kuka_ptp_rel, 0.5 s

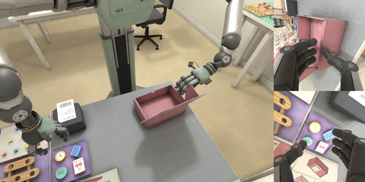R joints 120 64 -136 90 -72 13 -5, 504 -500 125, -1 -1 -100, -47 88 0, 55, tips 0 -37 145, 23 36 146, 0 36 146, -23 35 147. L joints 77 57 -106 102 -25 31 49, 491 98 85, -4 -85 -53, 1 53 -85, 11, tips 0 16 145, 23 -14 147, 0 -13 147, -23 -13 147. Torso joints 733. Base. Camera 846 -313 686, -58 27 -77, 45 89 -2

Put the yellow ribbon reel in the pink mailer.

R: PTP_REL {A1 -8.32, A2 0.88, A3 5.79, A4 -3.43, A5 1.11, A6 -2.44, A7 -20.72}
